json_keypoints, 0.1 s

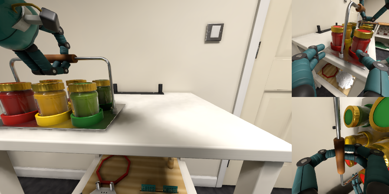R 520 90 957, 84 -29 -47, -44 17 -88, 15, tips 0 -17 129, 12 14 130, -12 15 130. L 575 283 861, 13 -98 -16, -99 -14 0, 78, tips 0 48 146, 12 -47 147, -12 -47 147. Base. Camera 180 -29 927, 92 -31 -25, -32 -95 0
{"right": {"points": [419.8, 124.1, 1013.1, 527.7, 86.6, 972.4, 512.6, 92.6, 941.7], "thumb": [0.0, -17.3, 128.6], "index": [11.5, 14.5, 129.7], "middle": [-11.5, 14.6, 129.7]}, "left": {"points": [559.3, 400.0, 880.1, 526.6, 276.0, 860.8, 624.1, 289.3, 861.1], "thumb": [0.0, 48.3, 145.6], "index": [11.5, -47.0, 146.8], "middle": [-11.5, -47.4, 146.6]}, "base": [0.0, 0.0, 0.000]}

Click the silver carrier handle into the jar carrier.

{"right": {"points": [419.8, 124.1, 1010.2, 524.6, 87.8, 963.0, 515.7, 91.3, 945.1], "thumb": [0.0, 5.2, 113.6], "index": [11.5, -6.9, 116.7], "middle": [-11.5, -7.1, 115.0]}, "left": {"points": [559.2, 399.9, 880.3, 526.6, 275.9, 860.9, 623.9, 289.2, 861.3], "thumb": [0.0, 48.2, 145.6], "index": [11.5, -47.3, 146.3], "middle": [-11.5, -48.2, 146.2]}, "base": [0.0, 0.2, 0.000]}
